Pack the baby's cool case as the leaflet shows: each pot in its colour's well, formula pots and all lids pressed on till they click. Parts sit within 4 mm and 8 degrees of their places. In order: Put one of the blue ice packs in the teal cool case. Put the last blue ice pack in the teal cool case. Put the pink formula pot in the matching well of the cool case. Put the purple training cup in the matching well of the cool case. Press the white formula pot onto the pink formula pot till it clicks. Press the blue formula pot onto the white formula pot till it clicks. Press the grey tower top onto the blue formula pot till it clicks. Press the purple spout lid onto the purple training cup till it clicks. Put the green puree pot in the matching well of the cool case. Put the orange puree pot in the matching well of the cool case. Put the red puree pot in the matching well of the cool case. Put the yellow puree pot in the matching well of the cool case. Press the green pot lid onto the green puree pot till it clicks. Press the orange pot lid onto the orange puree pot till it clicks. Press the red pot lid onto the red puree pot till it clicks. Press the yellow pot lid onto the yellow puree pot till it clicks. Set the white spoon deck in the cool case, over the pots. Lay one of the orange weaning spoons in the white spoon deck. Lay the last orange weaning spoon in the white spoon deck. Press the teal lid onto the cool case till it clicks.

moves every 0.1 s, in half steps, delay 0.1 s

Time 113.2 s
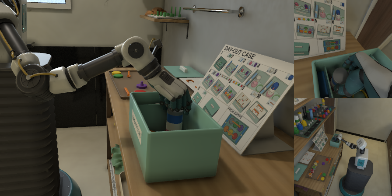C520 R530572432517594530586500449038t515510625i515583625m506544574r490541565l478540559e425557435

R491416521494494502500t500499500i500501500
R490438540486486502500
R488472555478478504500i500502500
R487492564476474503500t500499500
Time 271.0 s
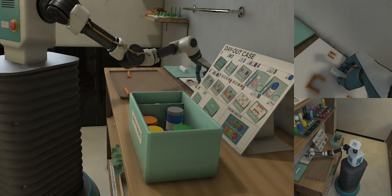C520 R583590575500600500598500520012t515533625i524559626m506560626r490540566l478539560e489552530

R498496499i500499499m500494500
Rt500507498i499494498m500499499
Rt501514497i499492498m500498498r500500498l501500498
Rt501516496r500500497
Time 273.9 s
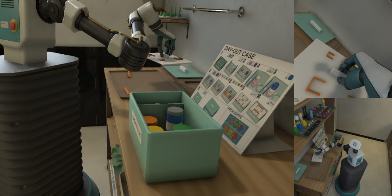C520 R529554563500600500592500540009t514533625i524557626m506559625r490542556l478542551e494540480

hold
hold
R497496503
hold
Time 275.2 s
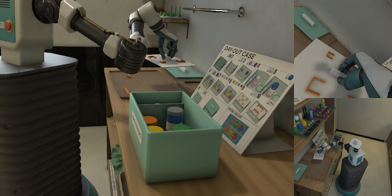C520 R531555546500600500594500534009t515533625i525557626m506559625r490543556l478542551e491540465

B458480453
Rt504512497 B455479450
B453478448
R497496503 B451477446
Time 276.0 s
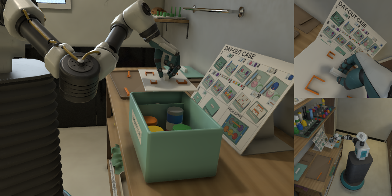C520 R522555462500600500600500506009t516533625i525557626m506558625r490543556l478542551e460542397

B462482458
B468484464
B474487471
B480490478
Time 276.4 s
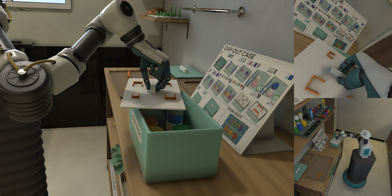C520 R510554427500600500600500493009t516533625i525557626m506558625r490543556l478542551e442542371

B487494485
B494497493
hold
hold
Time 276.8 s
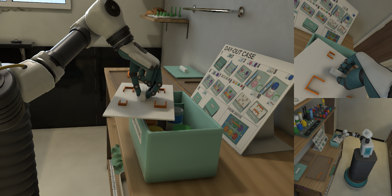C520 R505554414500600500599500489009t516533625i525557626m506558625r490543556l478542551e434542361

hold
hold
hold
hold
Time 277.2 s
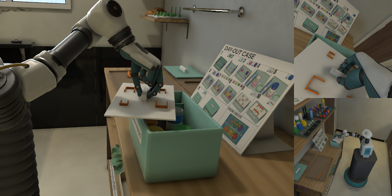C520 R506555415500600500599500489009t516533625i525557626m506558625r490543556l478542551e434542361

hold
R522498504500488500500
R547500504500476500500
R563500503500468500500
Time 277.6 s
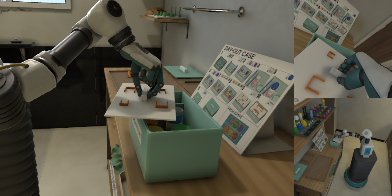C520 R507555414500600500600500492009t516533625i525557626m506558625r490543556l478542551e434542362

R568500504499466498500
R559500502499470498500
R544500502499478498500t502513496i498491497m500497498
R521496502499488498500
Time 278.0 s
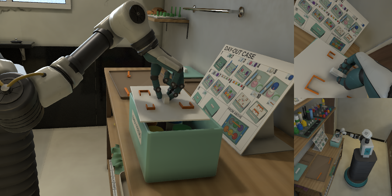C520 R520556414500600500599500514009t516533625i525557626m506558625r490543556l478542551e439548370

hold
hold
hold
hold
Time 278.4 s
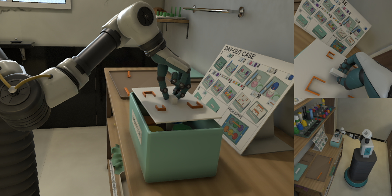C520 R524556415500600500598500520009t515533625i525557626m507559625r490543556l478542551e441548373

hold
R498496501
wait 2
R498492499501502498500
R497490497500506494500
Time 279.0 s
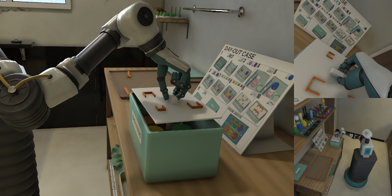C520 R524556414500600500598500519009t515533625i525557626m507559625r490543556l478542551e441548373

R497490497500508494500
R498492499500506494500
R498504501501504496500
R498516501
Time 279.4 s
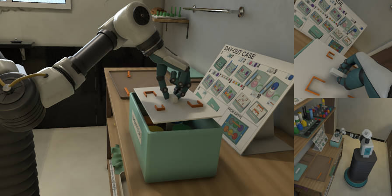C520 R524555413505600500599495515009t515533625i525557626m507559625r490543556l478542551e439547370

R499518502
R497514503
R495508505
R493508504502500501500
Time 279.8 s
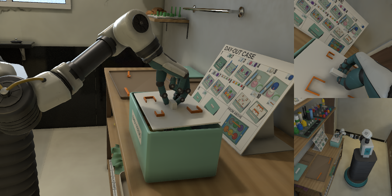C520 R524559414505600500599495515009t515533625i525557626m507559625r490543556l478542551e437549370

R494508502504500505500
R496506499502500506500
R498500501501500504500
hold
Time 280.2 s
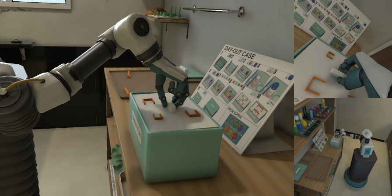C520 R523562414502600502599498514009t515533625i525557626m507559625r490543556l478542551e437549369

hold
R498510501499500502500
R501524502499500504500
R501528502
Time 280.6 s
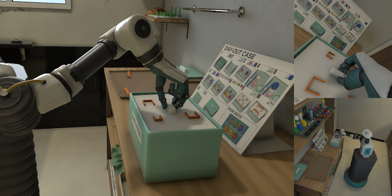C520 R523564414500600502599500514009t515533625i525557626m507559625r490543556l478542551e437550370

R498520501
R496510501
R496500501500500500500
hold
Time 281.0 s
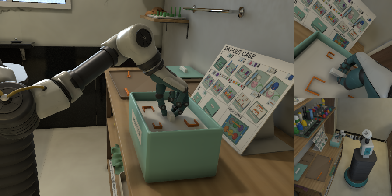C520 R523568414499600502599500514009t515533625i525557626m507559625r490543556l478542551e436552371

hold
Rt503509498i498493498m500498500
Rt501503499i499498499m500499500
Rt500499500i500501500m500501500
Rt500497500i500503500m500503500
Rt500495500i500505500m500505500
Rt500492499i500511499m500507499r500498504l500499501
Rt500496500i499508500m500505500l501498505
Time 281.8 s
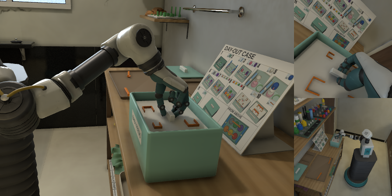C520 R523568414499600502599501514016t515530625i525560626m507562625r490543556l478542551e436552371

Rt500499500i499504500r500498507l500499504
Rl500499503
Rr500500504l500500502
Rr500500502
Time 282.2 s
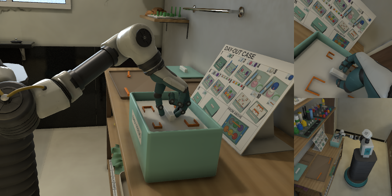C520 R523568414499600502599501514026t515526625i524568626m507567625r490540562l478540555e436552371

Rr500500502l500500502
Rr500500502
R499492502l500500502
R499464502l501500501
R496436501500498500500
